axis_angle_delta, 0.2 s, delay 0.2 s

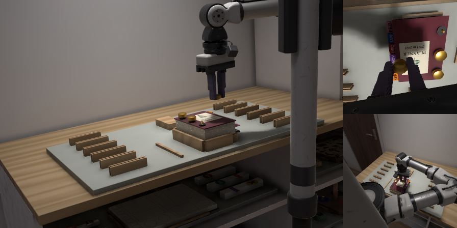R 554 199 146, 1 1 -100, -50 87 0, 24. Base. Camera -612 524 418, 95 -15 -26, -18 -98 -8

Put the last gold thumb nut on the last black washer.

position: -4.8 4.6 -0.2; rotation: 0.00 0.00 1.00 44.5; gripper: 0.0
base: 0.0 0.0 0.0
